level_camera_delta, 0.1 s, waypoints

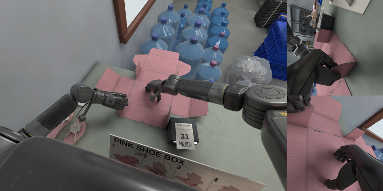R 56 650 433, 3 100 2, -62 1 78, 70, tips 15 6 124, 22 95 125, 3 85 124, -13 87 122, -28 89 109. L -115 608 350, 17 85 50, -94 -1 34, 1, tips 15 -36 125, 21 -53 126, 4 -52 125, -13 -51 122, -28 -53 109. Base. Head 17 56. Camera 667, 0 83 55, 100 0 0

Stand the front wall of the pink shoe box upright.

R503510496498500499483t501511500i499492501m500499501r500500500l500499500 L504493513500500500499t501486494i499509496m500502498r500504500l500503500 B500500500 E501497
